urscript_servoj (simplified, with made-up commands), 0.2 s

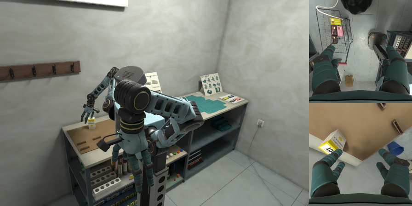R joints 41 143 -99 111 -57 26 90, 103 -655 159, 20 -22 -95, 76 65 1, 82, tips 19 -49 131, 19 49 131, -19 49 131, -19 -49 131. L joints 5 143 8 72 -39 115 -95, 342 438 580, 0 0 -100, 0 -100 0, 112, tips 19 66 131, 19 -66 131, -19 -66 131, -19 66 131. Torso joints 793. Base. Camera 563 788 969, -58 -70 -40, -79 61 6
right: servoj([0.7092, 2.4945, -1.7214, 1.9379, -0.9893, 0.4464, 1.5626])
right: rq_move(68)
right: set_thumb([0.019, -0.049, 0.131])
right: set_index([0.019, 0.049, 0.131])
right: set_middle([-0.019, 0.049, 0.131])
right: set_ring([-0.019, -0.049, 0.131])
left: servoj([0.0945, 2.4978, 0.1408, 1.2534, -0.6886, 2.0009, -1.6589])
left: rq_move(0)
left: set_thumb([0.019, 0.066, 0.131])
left: set_index([0.019, -0.066, 0.131])
left: set_middle([-0.019, -0.066, 0.131])
left: set_ring([-0.019, 0.066, 0.131])
set_torso([0.793])
set_base([0.000, 0.000, 0.0000])

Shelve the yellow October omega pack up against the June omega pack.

right: servoj([0.4468, 2.4197, -1.6850, 1.8365, -0.8620, 0.3514, 2.0046])
right: set_middle([-0.019, 0.049, 0.132])
right: set_ring([-0.019, -0.049, 0.132])
left: servoj([0.0931, 2.4983, 0.1412, 1.2521, -0.6883, 2.0015, -1.6592])
